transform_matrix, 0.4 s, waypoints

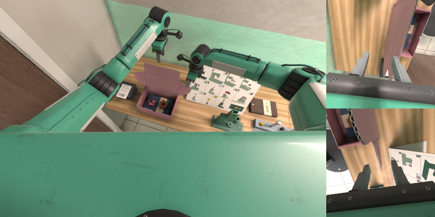R 605 -155 1041, 3 9 -100, 94 -34 0, 45. L 703 8 1139, 0 -1 -100, -94 33 0, 49. Base. Camera 119 -2 1695, 43 0 -90, 0 -100 0
right matrix: 0.336 0.942 0.026 0.605 0.938 -0.337 0.087 -0.155 0.090 -0.005 -0.996 1.041; gripper: 0.045
left matrix: -0.329 -0.944 0.000 0.703 -0.944 0.329 -0.010 0.008 0.010 -0.004 -1.000 1.139; gripper: 0.049
base: 0.000 0.000 0.000

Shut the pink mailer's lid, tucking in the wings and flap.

right matrix: 0.339 0.940 0.033 0.605 0.937 -0.340 0.081 -0.149 0.087 0.004 -0.996 1.011
left matrix: -0.322 -0.947 0.008 0.701 -0.947 0.322 -0.011 0.010 0.007 -0.011 -1.000 1.109
